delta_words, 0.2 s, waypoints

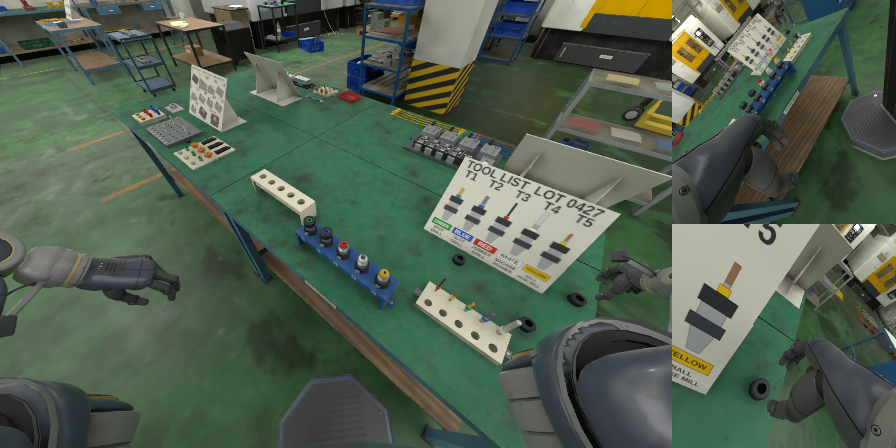R 767 613 274, -2 100 -1, 70 2 71, 55, tips 15 12 124, 24 82 126, 7 82 125, -10 40 66, -21 39 59. L -400 487 197, 0 100 0, -94 0 -34, 40, tips 15 -19 124, 24 -74 125, 7 -74 125, -10 -40 66, -21 -39 60. Base. Camera 712, 0 76 64, 100 0 0

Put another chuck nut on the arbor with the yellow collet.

R right 2 down 25 away 1 cw 12 tipright 1t500500500i500500500m500500500l499500499 L right 0 tipaway 0 open 1t500500500i500500500m500500500r500500500l500500500 B500500500
